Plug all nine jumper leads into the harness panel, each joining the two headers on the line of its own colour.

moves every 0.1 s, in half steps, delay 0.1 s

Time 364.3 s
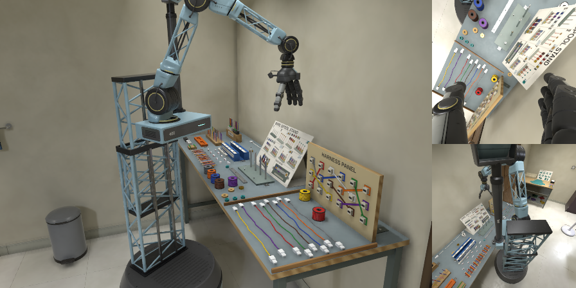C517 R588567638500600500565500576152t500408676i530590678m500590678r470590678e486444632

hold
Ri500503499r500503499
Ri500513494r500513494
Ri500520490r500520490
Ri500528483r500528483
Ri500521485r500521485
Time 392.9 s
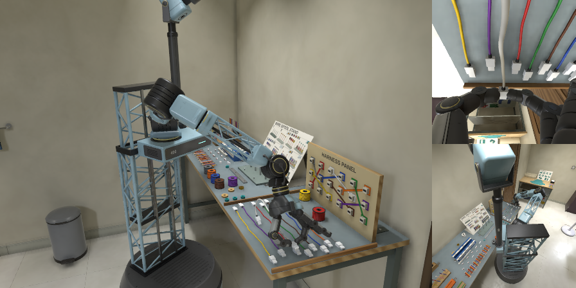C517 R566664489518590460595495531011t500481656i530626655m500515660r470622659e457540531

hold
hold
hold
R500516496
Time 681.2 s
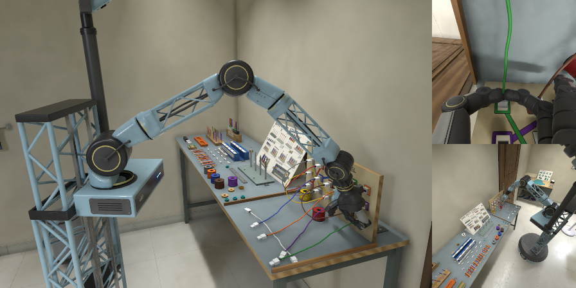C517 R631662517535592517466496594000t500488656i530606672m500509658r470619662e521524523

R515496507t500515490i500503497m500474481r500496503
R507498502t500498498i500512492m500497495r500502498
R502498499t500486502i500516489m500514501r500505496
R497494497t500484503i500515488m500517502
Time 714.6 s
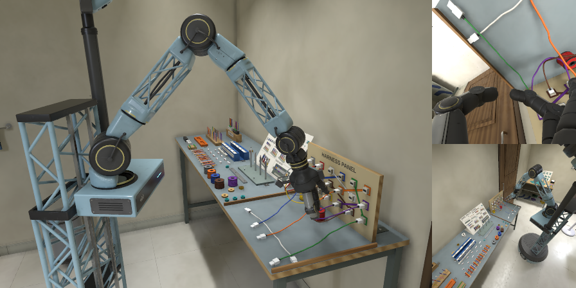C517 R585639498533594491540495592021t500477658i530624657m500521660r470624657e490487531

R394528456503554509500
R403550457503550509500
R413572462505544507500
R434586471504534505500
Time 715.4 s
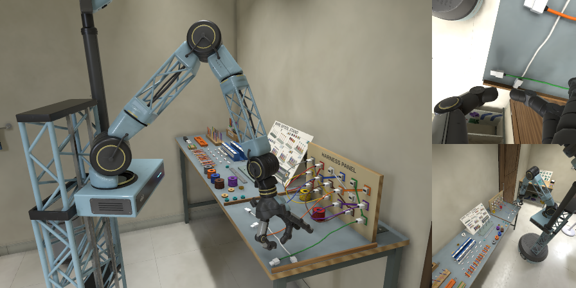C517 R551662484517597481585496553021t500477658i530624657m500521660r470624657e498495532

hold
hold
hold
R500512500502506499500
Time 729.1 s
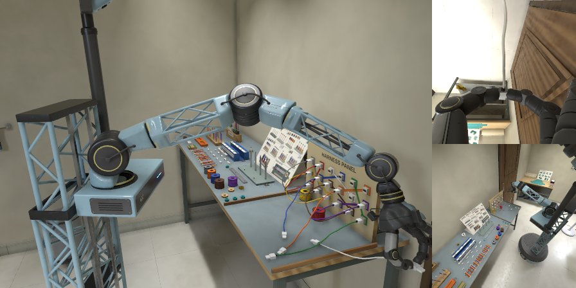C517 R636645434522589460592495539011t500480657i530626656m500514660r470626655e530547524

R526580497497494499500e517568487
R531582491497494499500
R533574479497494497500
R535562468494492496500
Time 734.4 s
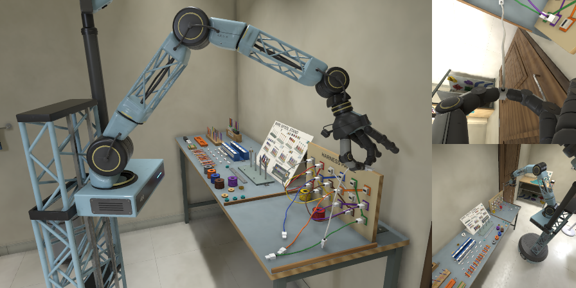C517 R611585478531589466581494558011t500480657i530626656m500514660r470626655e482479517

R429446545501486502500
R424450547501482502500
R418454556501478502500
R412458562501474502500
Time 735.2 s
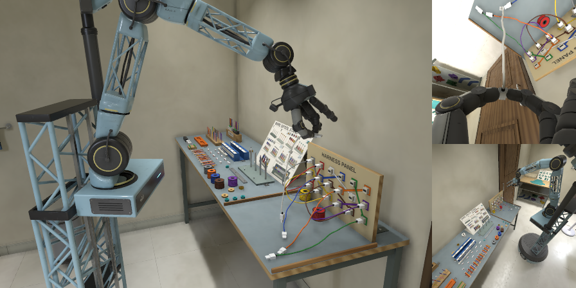C517 R577567503541588478557494582011t500480657i530626656m500514660r470626655e439460515

R412504562501452502500
R417516558501446502500
R427526551501446502500
R435530543501450502500
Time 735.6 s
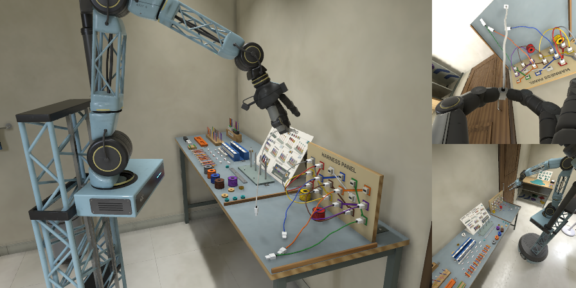C517 R560568515546588491528495596011t500480657i530626656m500514660r470626655e425457513

R442532539501452502500
R444534538501452502500
R445538535501454502500
R457562533503460501500
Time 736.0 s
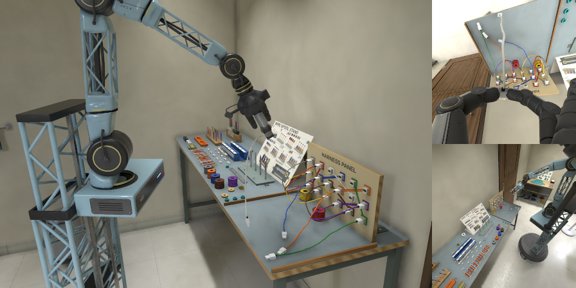C517 R547575525546589507492496600011t500480657i530626656m500514660r470626655e415457512

R477586530503468501500
R526584524501482502500
R573564520
R606544514
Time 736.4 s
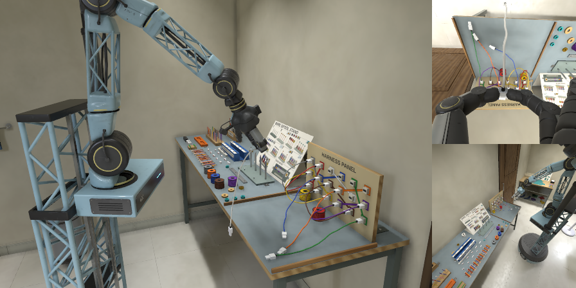C517 R546591532542589518470495595011t500480657i530626656m500514660r470626655e430458514

R619530509
R624522505
R624522501
R621532498e609544513
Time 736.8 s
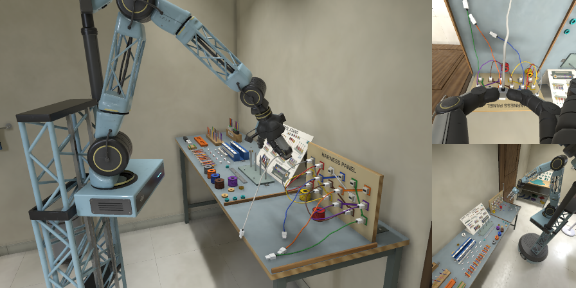C517 R570598534541589518470495595011t500480657i530626656m500514660r470626655e455465517

R615544494e610550510
R609558494e610556504
R605570491499500498500
R596578490499498498500
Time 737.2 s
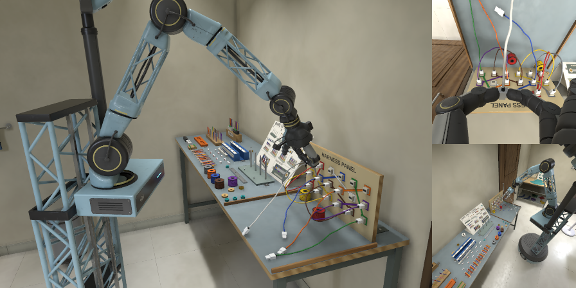C517 R594609533541589518470495595011t500480657i530626656m500514660r470626655e478477519

R590582490497496499500
R580588492497494499500
R570592498496492500500e584578497
R558588502496492500500e573574503
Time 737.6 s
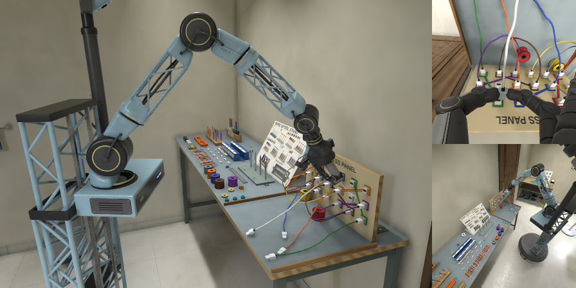C517 R612627531539590518466496594011t500480657i530626656m500514660r470626655e498493518

R550578507e561566503
R537560508e545552500
R524540506
R513518506
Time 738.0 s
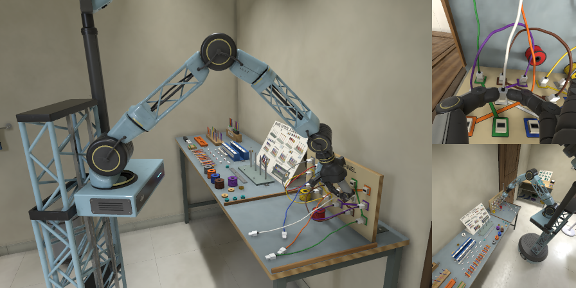C517 R621642532538591518463498593011t500480657i530626656m500514660r470626655e508504519

R505508502
hold
hold
hold
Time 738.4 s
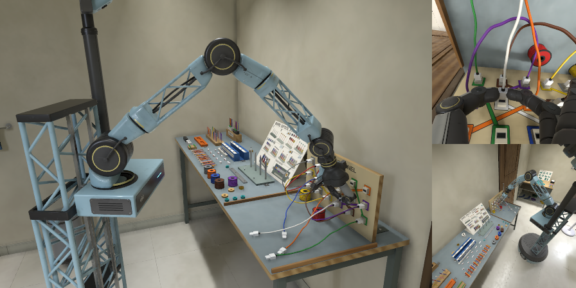C517 R623644533539590518463498593011t500480657i530626656m500514660r470626655e509505518

hold
R504498500
R508496504
R510498505
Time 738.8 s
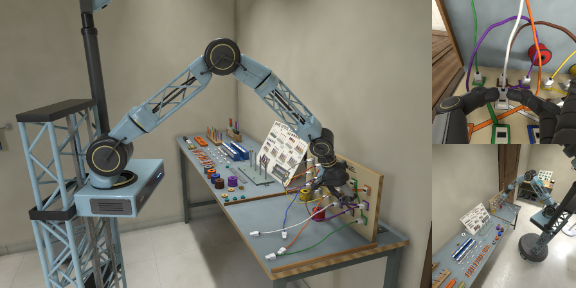C517 R623644533539590518463498593011t500480657i530626656m500514660r470626655e509505519

R510500505
R510502503
R510504503
R510502503
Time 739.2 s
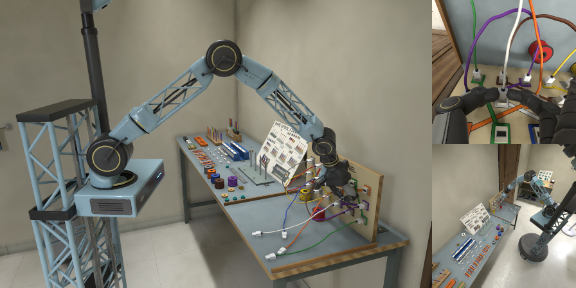C517 R625644534539590518463498593011t500480657i530626656m500514660r470626655e510507520

R510502503
R510500503500498500500
R511500502
R516500503
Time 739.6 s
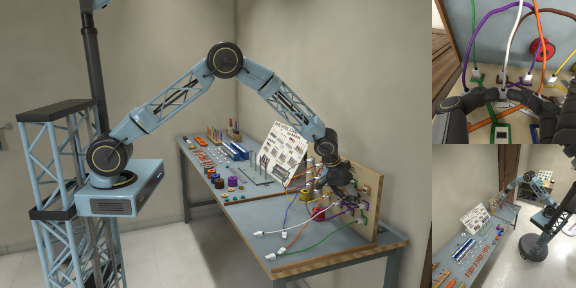C517 R627644534539590518463498593011t500480657i530626656m500514660r470626655e511508520

R517500505
R512500504
hold
hold
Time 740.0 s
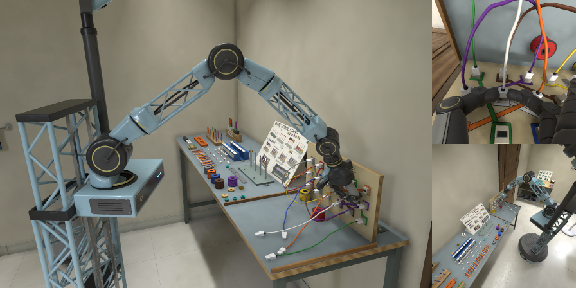C517 R628644535539590518463498593011t500480657i530626656m500514660r470626655e512509520

R506500500t500499501i500499501m500505500r500498502
R506500498t500496501m500509499
R503500497t500495501m500510499
R497502497
R486504497500502500500t500498500m500501500
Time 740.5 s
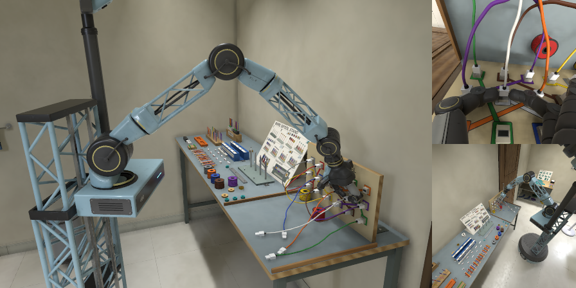C517 R629644535539590518463498593023t500477658i530625657m500523660r470625657e512509520

R479508495500504500500t500501500m500498500
R477508496500506500500t500501500
R479506495
R488502496500502500500
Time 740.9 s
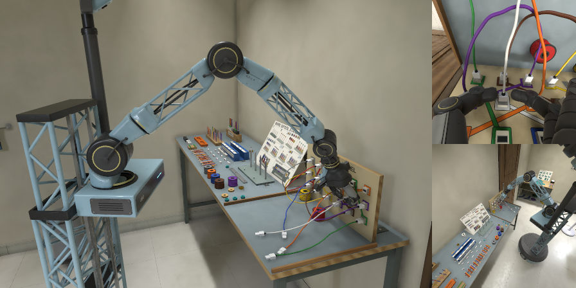C517 R625646534540590517466498594023t500476658i530625657m500522660r470624657e510507520

R495500498
hold
hold
R500500500
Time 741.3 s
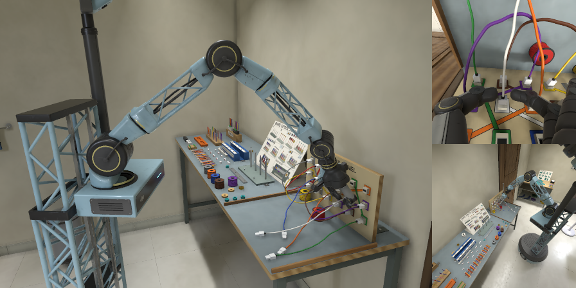C517 R624646533540590517466498594022t500477658i530625657m500522659r470624657e510507519

Rt500501500m500499501
Rt500504500m500496500
R497500499m500495500
Rt500504500m500495500
R500498500t500504500m500495500
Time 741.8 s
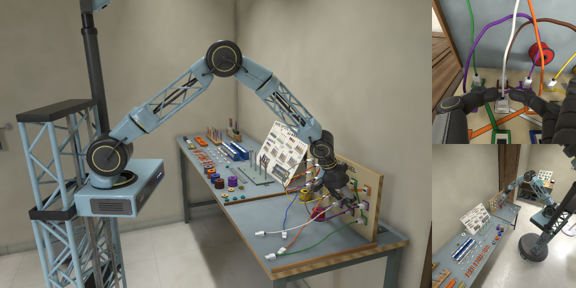C517 R624646533540590516466498594015t500480658i530625657m500518660r470624657e510507519

R503498501m500495500
R503500501t500503500m500495500
R504500500t500504500m500495500
R505500502t500504500m500495500
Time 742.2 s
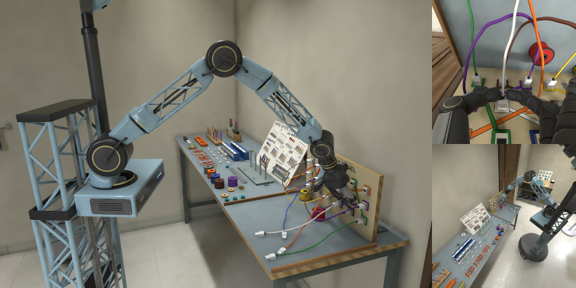C517 R624646534540590517466498594006t500483658i530625657m500512660r470624657e510507520

R510500503t500504499m500495500
R513500506t500500499m500499500
R517498506t500510494i500497502m500484491r500497503
R522496509t500519487i500494505m500471478r500493506
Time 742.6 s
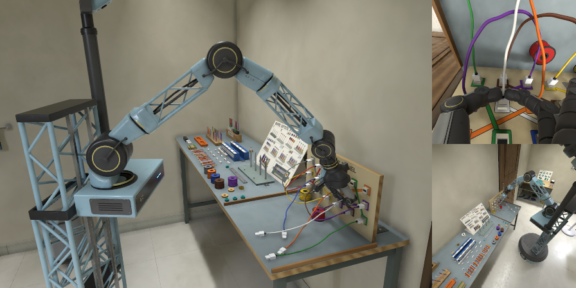C517 R625646534539590517466498594002t500485657i530624658m500510659r470624658e511508520

R525496510t500525482i500493506m500463468r500493506
R525496510i500492506m500464469r500492506
R525494510t500523484i500492506m500464470r500492506
R527492509i500492506m500465471r500492506e506510517
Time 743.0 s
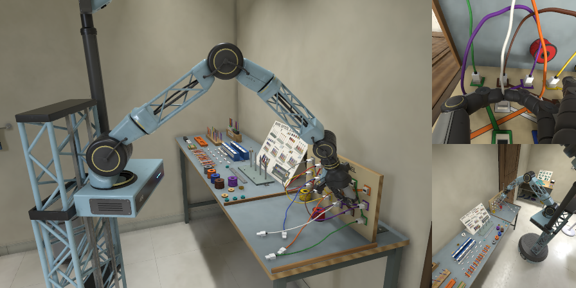C517 R626647534539590517466497594000t500487656i530615665m500509658r470618663e512509520

Ri500492505
Ri500492505r500492506
Ri500492505r500492505
R528492511i500492505r500493504
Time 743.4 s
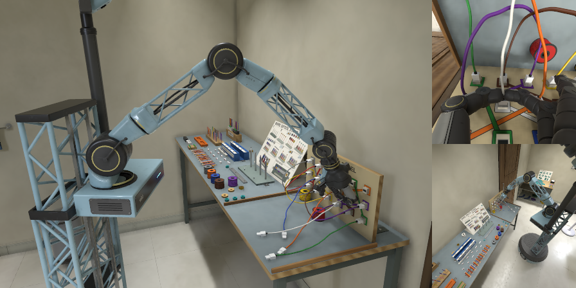C517 R626647534540590517467497594000t500487655i530605671m500509658r470609669e512509521

R525492510t500522485i500493504m500465472
R517496506t500514491i500502499m500475482r500503498
R507498502t500498499i500514491m500497496r500514491
R502498499t500487502i500520486m500514501r500516489
